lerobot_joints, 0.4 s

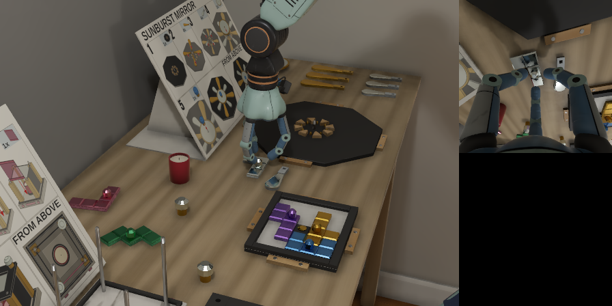R joints 20 32 104 5 35 -140, 443 -169 41, 1 -1 -100, -45 89 -1, 32, tips 0 -23 147, 21 12 147, -21 13 146. Torso joints 249. Base. Camera 484 994 671, 2 -88 -48, -100 -2 1
{"j1.pos": 19.7, "j2.pos": 31.8, "j3.pos": 104.3, "j4.pos": 4.9, "j5.pos": 35.0, "j6.pos": -139.9, "grip.pos": 22, "thumb_x.pos": 0.0, "thumb_y.pos": -23.3, "thumb_z.pos": 146.7, "index_x.pos": 20.5, "index_y.pos": 12.0, "index_z.pos": 147.0, "middle_x.pos": -21.1, "middle_y.pos": 12.5, "middle_z.pos": 146.5, "t1.pos": 248.6, "forward.pos": 0.0, "left.pos": 0.0, "turn_left.pos": 0.0}

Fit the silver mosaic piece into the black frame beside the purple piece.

{"j1.pos": 19.6, "j2.pos": 33.8, "j3.pos": 104.0, "j4.pos": 5.1, "j5.pos": 33.3, "j6.pos": -139.5, "grip.pos": 12, "thumb_x.pos": 0.0, "thumb_y.pos": -15.4, "thumb_z.pos": 146.7, "index_x.pos": 12.9, "index_y.pos": 7.5, "index_z.pos": 147.1, "middle_x.pos": -15.0, "middle_y.pos": 8.6, "middle_z.pos": 146.5, "t1.pos": 248.6, "forward.pos": 0.0, "left.pos": 0.0, "turn_left.pos": 0.0}
